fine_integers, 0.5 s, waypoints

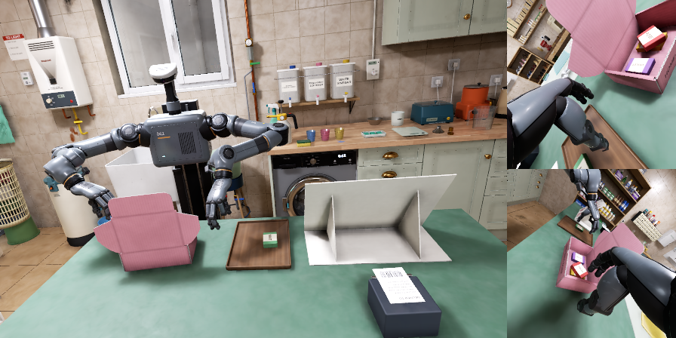R 541 -192 170, 7 16 -99, 34 92 17, 60, tips 17 8 123, 27 85 125, 6 85 125, -16 85 121. L 580 216 118, 7 14 -99, -90 44 0, 84, tips 16 3 124, 28 -97 125, 6 -97 125, -13 -41 67. Base. Camera 1459 337 614, -94 1 -35, 5 99 -10
54136,-19188,17007,5498,30416,2569,5998,1688,831,12334,2700,8461,12475,560,8497,12479,-1596,8461,12119,57953,21583,11805,-15968,25455,1306,8386,1637,312,12386,2819,-9722,12469,560,-9724,12457,-1313,-4051,6669,0,0,0

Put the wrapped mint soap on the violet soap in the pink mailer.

54136,-19210,17006,5475,30422,2528,6025,1698,813,12333,2741,8436,12471,560,8554,12481,-1643,8478,12121,59492,37506,8258,-20335,22360,1767,8291,1649,312,12389,2809,-9718,12472,560,-9695,12455,-1317,-4051,6678,2,0,-3
